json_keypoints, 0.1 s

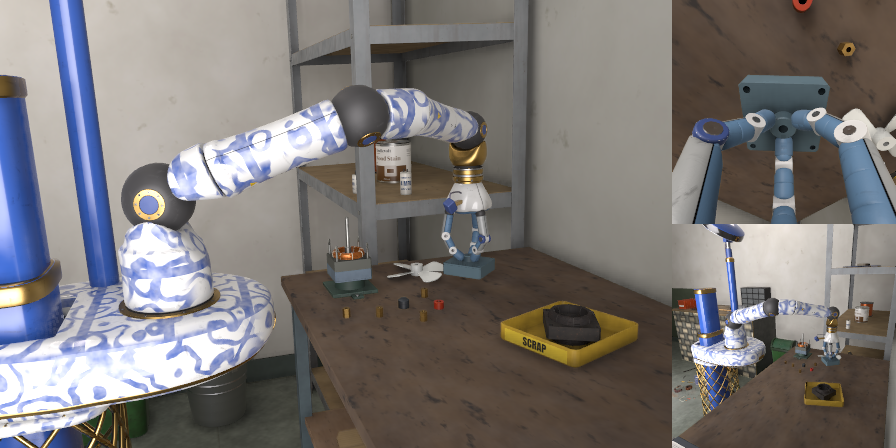R 650 128 86, 0 -1 -100, -20 98 -1, 18, tips 0 -18 146, 14 8 146, -15 9 147. Base. Camera 117 -959 420, 22 95 -21, 97 -24 -5
{"arm": {"points": [649.6, 129.5, 206.5, 654.0, 109.6, 86.7, 646.3, 147.2, 86.3], "thumb": [0.0, -17.6, 146.3], "index": [14.1, 8.3, 146.5], "middle": [-15.3, 8.8, 146.7]}, "base": [0.0, 0.0, 0.000]}

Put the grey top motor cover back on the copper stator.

{"arm": {"points": [612.8, 149.0, 240.8, 617.0, 136.9, 120.9, 609.0, 159.0, 120.7], "thumb": [0.0, -2.1, 138.8], "index": [-4.4, -3.2, 135.0], "middle": [4.7, -2.7, 134.7]}}
